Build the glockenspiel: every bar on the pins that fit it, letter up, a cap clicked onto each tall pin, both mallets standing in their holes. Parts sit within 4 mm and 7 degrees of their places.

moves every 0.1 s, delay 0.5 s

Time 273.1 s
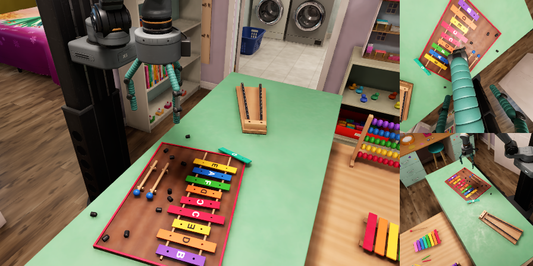C536 R482600407500600501454501411128e454507454

hold
R500502500
R500506500e500506500
R500511500e500512500
R500517500e500518500
R500521500e500520500
R500526500e501522499
R500525500e501522499
R500522500e500521500
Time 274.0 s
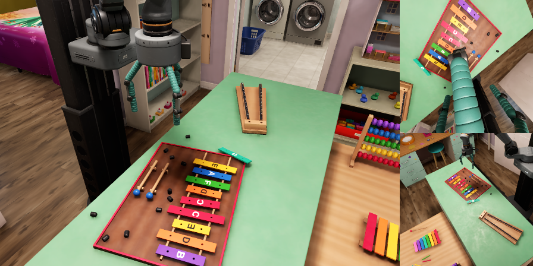C536 R482602407500600501454501411128e454508454

R500520500e499520500
R500521500e500520500
R500520500e500520500
R500520500e500520500
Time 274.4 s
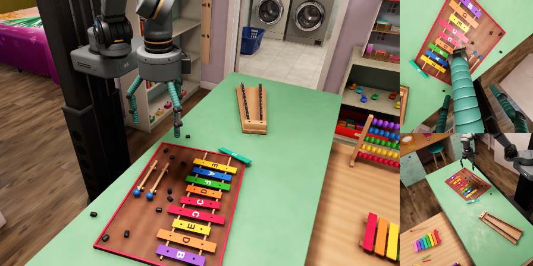C536 R482612407500600501454501411128e455516454

R500519500e500520500
R500520500e500520500
R500519500e500520500
R500520500e500520500
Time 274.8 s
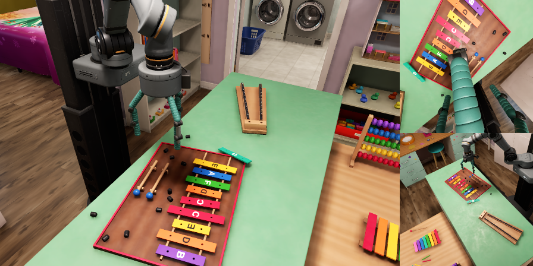C536 R482621407500600501454501411128e455525453

R500519500e500520500
R500520500e500520500
R500519500e499520500
R500520500e500520500
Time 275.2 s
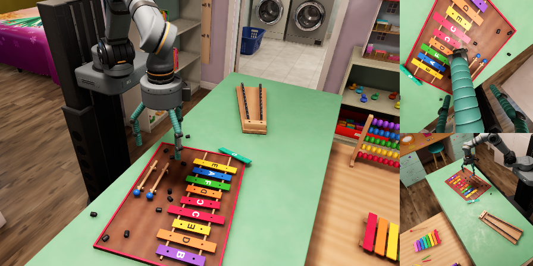C536 R482630407500600501454501411128e455534453

R500519500e500520501
R500518500e500520501
R500515500e499519501
R500509500e499513501
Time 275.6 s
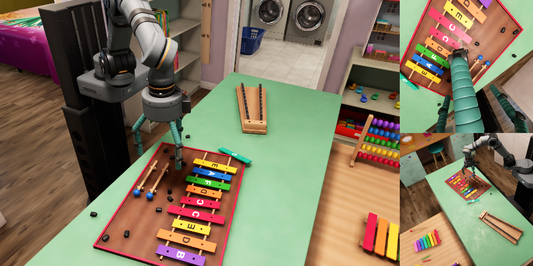C536 R482638407500600501454501411128e455542454

hold
R500501500
hold
hold
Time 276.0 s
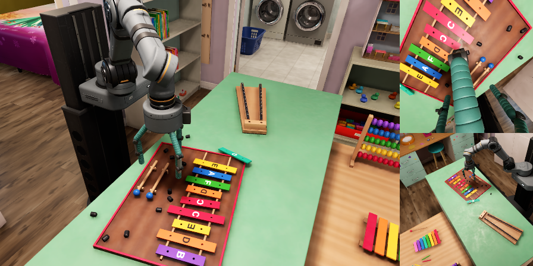C536 R482646407500600501454501411128e455551454

hold
R501492501500500500460
R505485503500499500460
R518490510500498500460
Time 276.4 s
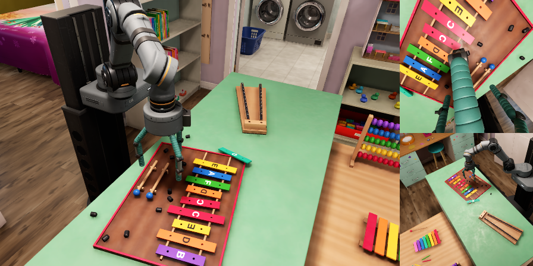C536 R482648407500600501454500411128e454554454

R533501518500497500460
R542511522500496500460
R543516523500495500460
R542518523500495500460
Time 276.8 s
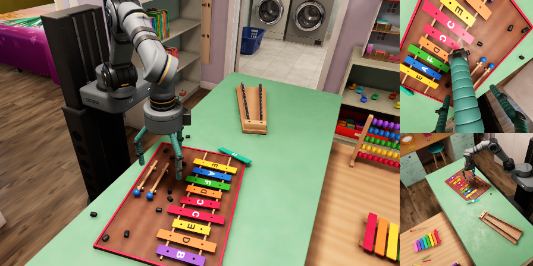C536 R482645407500600501454501411126e454554454

R542519523500495500460
R540518522499496499466
R536517520499496499500
R524515514500497499500
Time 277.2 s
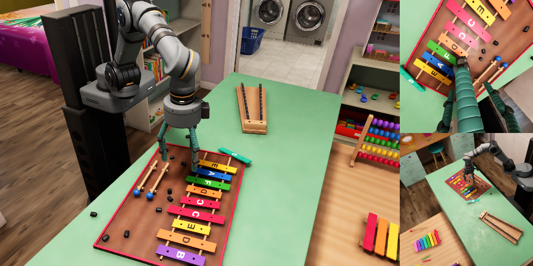C536 R496647415500600501459501409094e461554458

R513514507
R504508501500499499500
hold
hold
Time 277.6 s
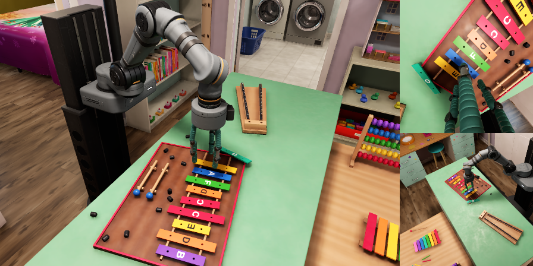C536 R514654424499600500465500406058e473558461

hold
hold
hold
hold
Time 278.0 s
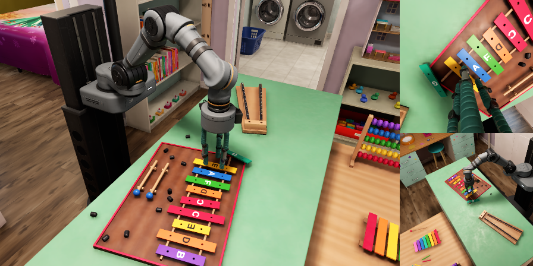C536 R519659427500600500468500405046e479561462

R499503500506500498500
R499505499513500496500
R498506497516500495500
R499505498515500495500
R500505500509500497500
R500506500
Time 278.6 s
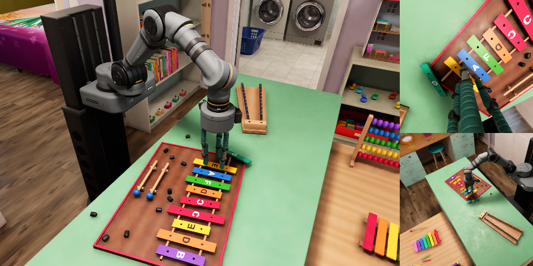C536 R519659427500600500468500405046e478561462

R500505501
R500503499
R499501498499500500500
R499502497497500501500
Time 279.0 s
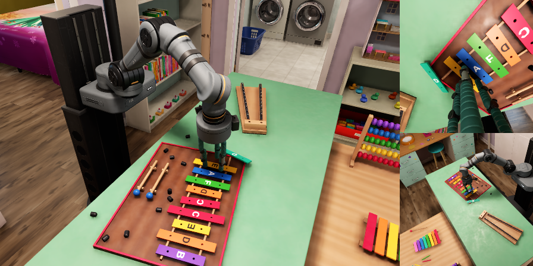C536 R518661426506598520468521408046e477567451

R500502499492501503500
R501503501488500504500
R501503503486500504500
R501503502487500504500
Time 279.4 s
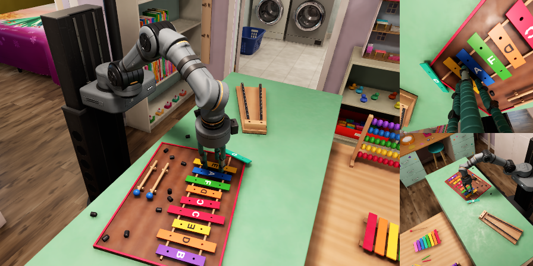C536 R519663426507597523469524408046e477569450

R501502501492500503500
hold
hold
hold
